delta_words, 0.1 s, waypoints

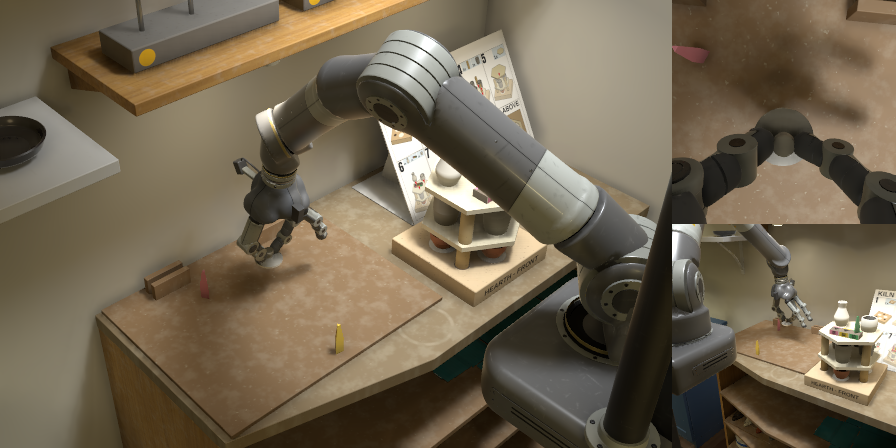R -117 1047 1307, -14 98 14, 71 0 70, 13, tips 0 -19 176, 30 104 171, 0 17 177, -30 105 171. Base. Camera 1163, 0 60 80, 100 -1 0

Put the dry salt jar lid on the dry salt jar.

R right 61 up 36 near 13 tipaway 0 close 13t500505499i500498501m500493498r500497501 B501500500
